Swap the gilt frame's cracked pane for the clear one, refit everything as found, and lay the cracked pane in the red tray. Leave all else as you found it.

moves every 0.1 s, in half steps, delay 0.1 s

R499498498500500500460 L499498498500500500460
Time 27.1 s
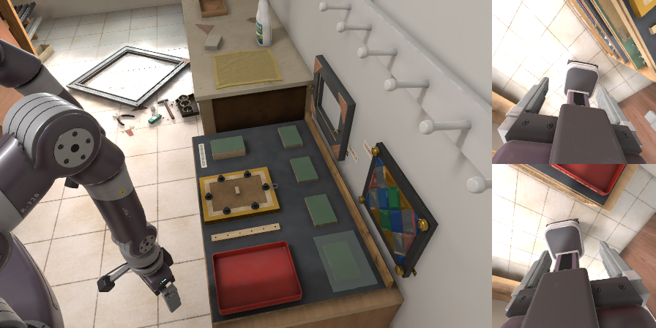C545 R444699347500600500571500429094e438572339 L405689411500600500571500430094e381568394

R504496503500496500460 L503498496497500499460
R510492506500490500460 L508496494495502498460
R519488513500482500473 L516496488491502495460
R529484519500474500500e513490500 L527494483487504491463e500502500
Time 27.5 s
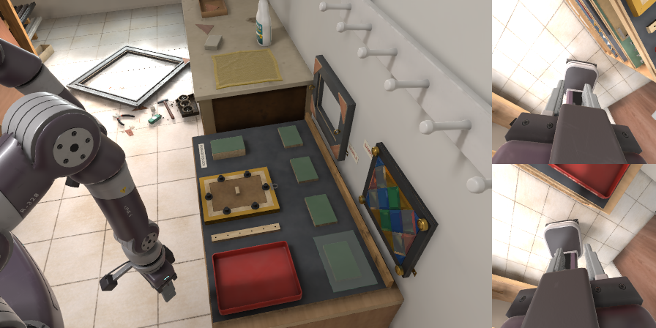C545 R446697349500600500576500434027e438572338 L407689410502600497570497429014e382568394

R536480525500468500500 L537492476481504489500e504508503
R540478527500464500500 L543488475479504488500e504508505
R542478527500462500500 L548488470478504486500e507508505
R541476525500462500500 L550486469480504485500
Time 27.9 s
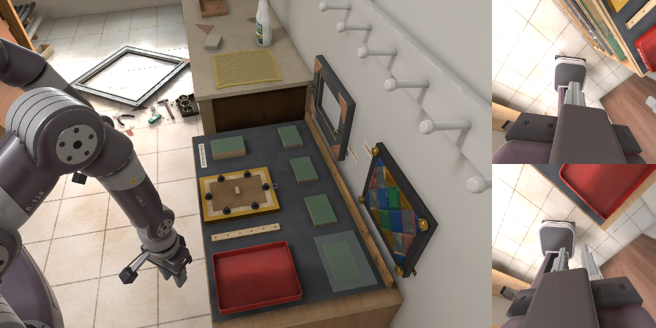C545 R454693354500600500589500455027e441570337 L416687405509598483567481429000e383570394

R540476527500464500500 L553486468479502484500
R540478527500464500500 L556486469479502484500
R540478527501464497500 L560484467479502484500
R540476527501464497500 L563482465479500484500
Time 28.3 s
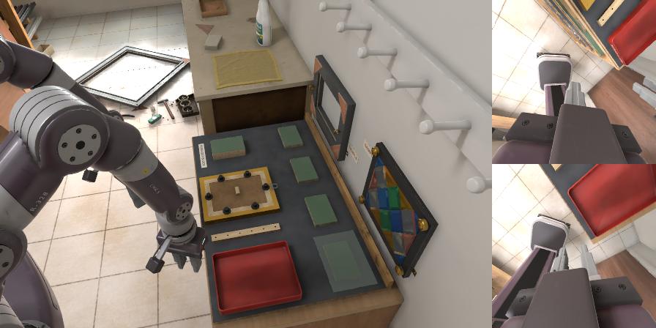C545 R463689360500600500598500480027e443569337 L428685399519593469563465431000e385572395

R540476527500464500500 L566482462479500484500
R540478527500464500500 L571482459480498481500
R540478527500464500500 L576480459482496482500
R540478527500464500500 L577480461483494484500
